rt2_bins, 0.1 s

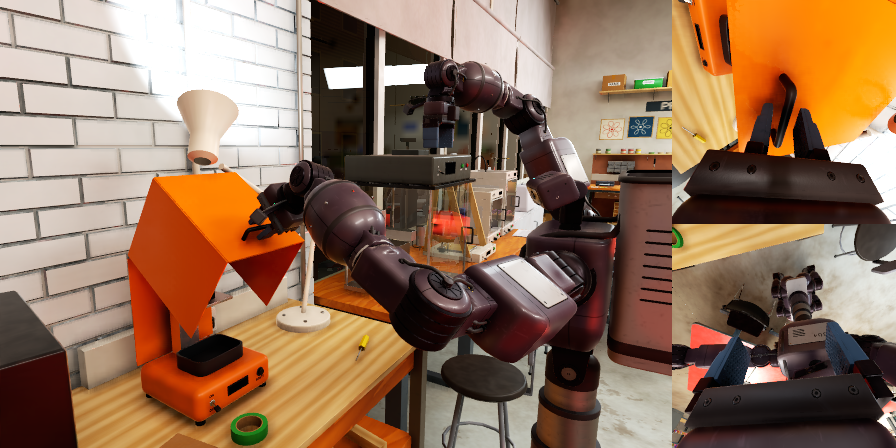R 382 74 642, 0 0 -100, 0 -100 0, 94. L 601 517 462, 79 1 -61, 61 1 79, 28. Camera -58 1181 632, 56 -81 -17, -82 -57 0

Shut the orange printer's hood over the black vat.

0 128 128 128 128 128 128 0 128 128 128 128 128 128 255
